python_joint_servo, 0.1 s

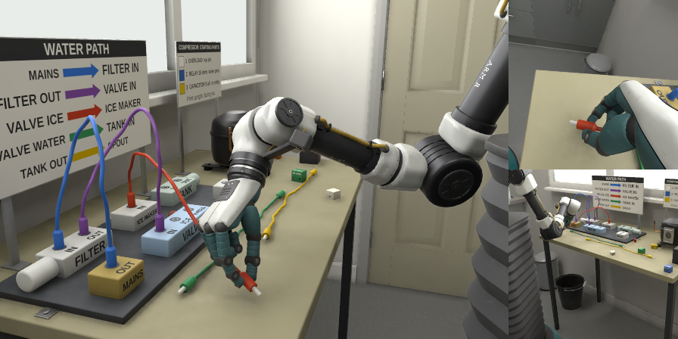R joints 9 17 105 49 -85 -16, 444 -195 38, -17 27 -95, 84 54 0, 1, tips 15 36 124, 16 59 125, 7 45 63, -10 42 57, -22 40 51. Torso joints 419. Base. Camera 547 388 353, -19 -95 -26, -98 20 0
arm.servo_j([0.162, 0.295, 1.835, 0.856, -1.492, -0.287])
arm.gripper.move(0.001)
arm.move_thumb(0.015, 0.036, 0.124)
arm.move_index(0.016, 0.059, 0.125)
arm.move_middle(0.007, 0.045, 0.063)
arm.move_ring(-0.010, 0.042, 0.057)
arm.move_little(-0.022, 0.040, 0.051)
torso.move(0.419)
base.move(0.000, 0.000, 0.000)

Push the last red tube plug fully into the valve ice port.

arm.servo_j([0.153, 0.319, 1.896, 0.745, -1.483, -0.324])
arm.gripper.move(0.000)
arm.move_thumb(0.018, 0.061, 0.114)
arm.move_index(0.021, 0.035, 0.114)
arm.move_ring(-0.010, 0.042, 0.056)
arm.move_little(-0.022, 0.041, 0.051)
